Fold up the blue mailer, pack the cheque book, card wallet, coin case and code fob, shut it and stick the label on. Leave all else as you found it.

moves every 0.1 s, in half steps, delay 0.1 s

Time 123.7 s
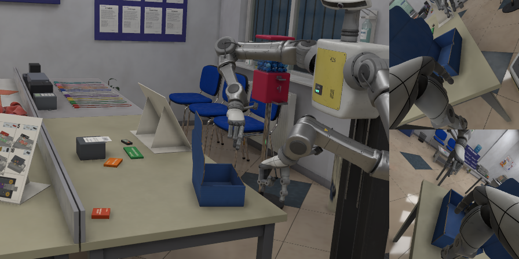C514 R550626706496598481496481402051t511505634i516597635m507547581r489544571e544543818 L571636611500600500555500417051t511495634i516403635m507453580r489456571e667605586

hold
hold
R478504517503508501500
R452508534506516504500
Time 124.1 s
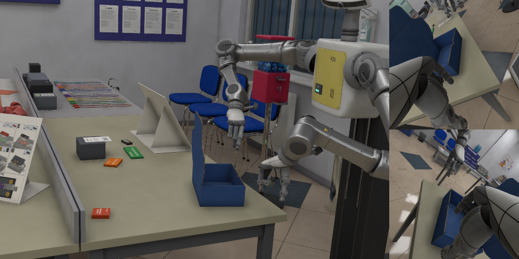C514 R549626706495598481495481402051t511505634i516597635m507547581r489544571e544545820 L571637611500600500555500417051t511495634i516403635m507453580r489456571e667604587

R431512547508524506500
R417514556509530508500
R410516560511532507500
R408516561511532507500
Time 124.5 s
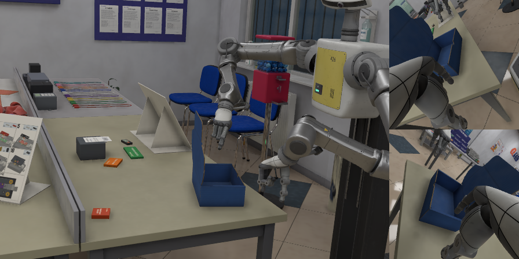C514 R533629717488599489477487404051t511505634i516597635m507547581r489544571e548544825 L571636612500600500555500417051t511495634i516403635m507453580r489456571e667604586

R408516559511530509500
R410516558511530509500
R410516560511532509500
R410516560511532509500
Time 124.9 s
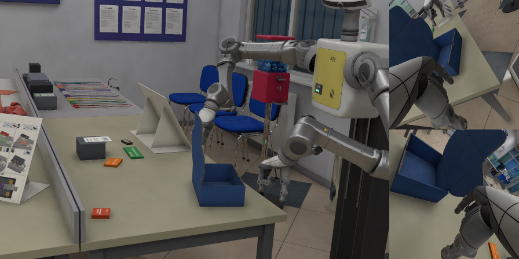C514 R512633731482598501456493411051t511505634i516597635m507547581r489544571e550543828 L571636611500600500555500417051t511495634i516403635m507453580r489456571e667604586

R408516559511532509500
R407516557511532509500
R409516557511532507500e488506481
R410516558511530509500e483510474
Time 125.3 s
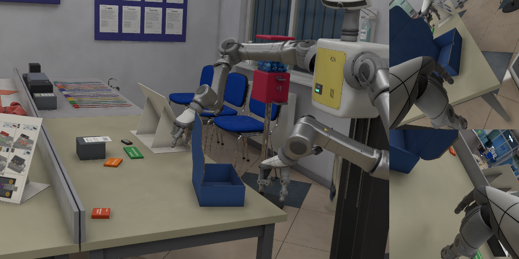C514 R492637744479597513436497423051t511505634i516597635m507547581r489544571e549544828 L571636612500600500555500417051t511495634i516403635m507453580r489456571e667604586

R408516559511530509500e483510472
R407516557511532509500
R407516557511532509500
R407516557511532509500
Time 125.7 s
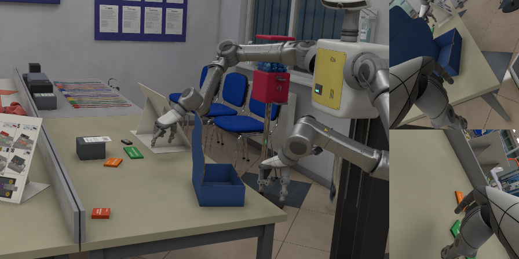C514 R471641758479594526420499440051t511505634i516597635m507547581r489544571e546546823 L571636612500600500555500417051t511495634i516403635m507453580r489456571e667605586

R409518557511532509500
R409518557511530509500e477534442
R410520554511530509500e475538430
R419524547511526509500e481546426
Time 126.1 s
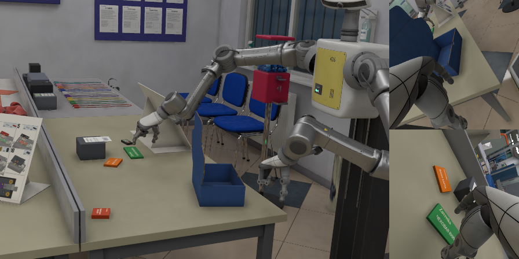C514 R451645771482591538408498460051t511505634i516597635m507547581r489544571e542552813 L571636612500600500555500417051t511495634i516403635m507453580r489456571e667605586

R449532531508516506500
R477536514504508505500
R495524504
hold
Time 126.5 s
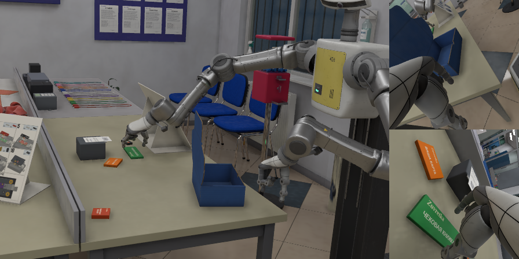C514 R441651778484588544404497471051t511505634i516597635m507547581r489544571e539561802 L571637611500600500555500417051t511495634i516403635m507453580r489456571e667605586

hold
hold
R502524499i500498500
R502544499t500503500i500495500
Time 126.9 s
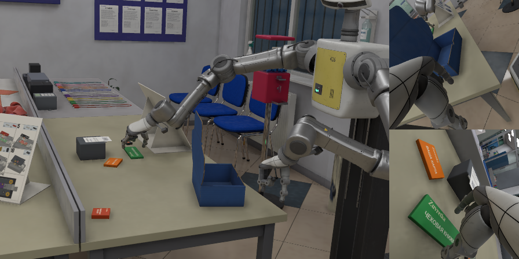C514 R441653777483588544404496471051t511505634i516597635m507547581r489544571e540562801 L571636612500600500555500417051t511495634i516403635m507453580r489456571e667605586

R504534499i500495500
R503510501t500503500i500495500
Rt500504500i500495500
Ri500495500
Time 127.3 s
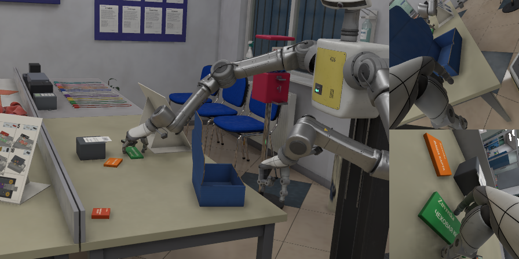C514 R441659777483588544404497471047t511506634i516592635m507547581r489544571e540568798 L571636611500600500555500417051t511495634i516403635m507453580r489456571e667604586

Ri500495500
Rt500504500i500495500
Ri500495500
Ri501495500
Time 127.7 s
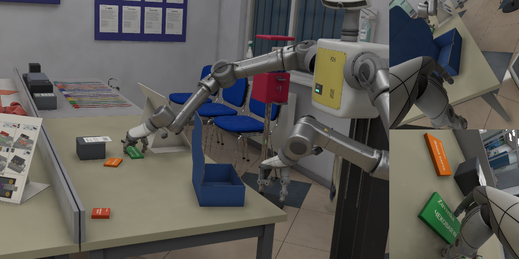C514 R441659777484588544404497471044t511506634i516587635m507547581r489544571e540568798 L571637611500600500555500417051t511495634i516403635m507453580r489456571e667605586

Ri501495500
Ri501495500
Ri500495500
Ri500495500
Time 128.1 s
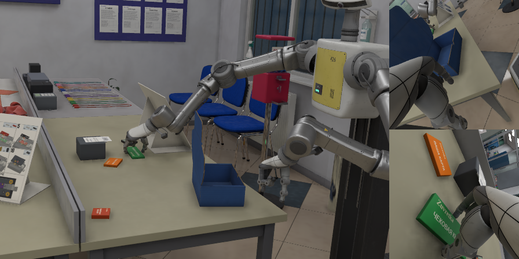C514 R441659777483588544404497471041t511507634i516583635m507547581r489544571e540568798 L571636611500600500555500417051t511495634i516403635m507453580r489456571e667605586

Ri500495500
Rt501504500i501494500
hold
Rt500499500i501494500
R503498503t500505500i501493499m500500499r500500499
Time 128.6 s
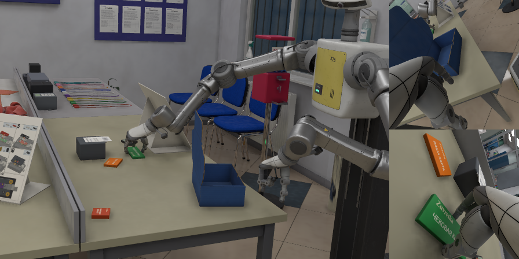C514 R441658777483588544404496471039t512508634i516580636m507547580r489544571e540568798 L571636611500600500555500417051t511495634i516403635m507453580r489456571e667605586

R505484503t501512500i502487498m500500497r500500497
R508464499t501519499i502482496m500500496
R525444486t501519499i502484496r500500497e493448523
R548438474t501520499i501482496m500500497r500500497
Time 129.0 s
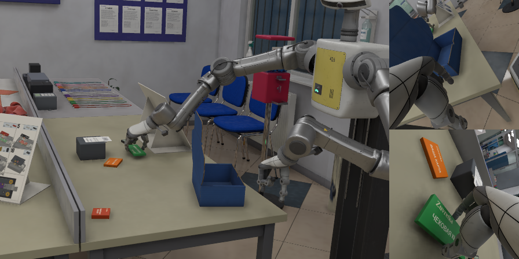C514 R442654777483588544404496471037t512509634i516578636m507547577r489544569e540565801 L571637612500600500555500417051t511495634i516403635m507453580r489456571e667605586

R569442461t501520498m500500497r500500497
R583450450t502520498i502483496m500500497r500500497
R588456447t502520498m500500497r500501497
R590456446499498498500t501519499m500500497r500501497e500464515
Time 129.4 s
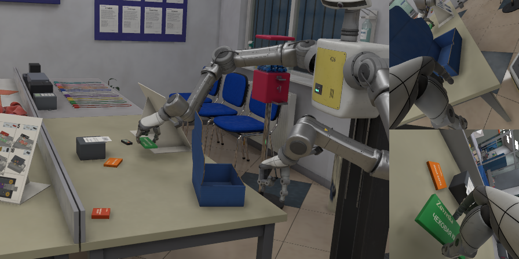C514 R457642767482588544405495470037t512510634i516578636m507547574r489544565e541553810 L571636612500600500555500417051t511495634i516403635m507453580r489456571e667604586

R590456448t501518499m500500497r500501497e498464507
R590456448t501518499m500500497r500501497
R590458446501500497500t501519498m500501497
R588456447t502519498r500501498
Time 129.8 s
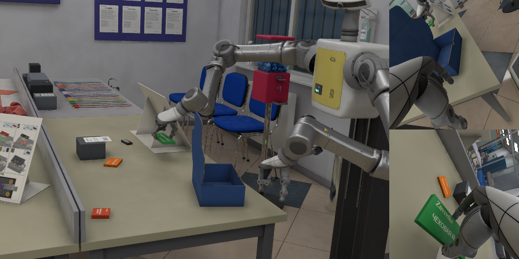C514 R473634757482588543405495469037t512509634i517578636m507547570r489545562e541546813 L571636612500600500555500417051t511495634i516403635m507453580r489456571e667605586

R590456446t502519498r500501499e489480480
R590456448501500497500t502519499m500501499e488480475
R590456448t502519499e486484471
R590456446t502519499e486486464 Le497496503
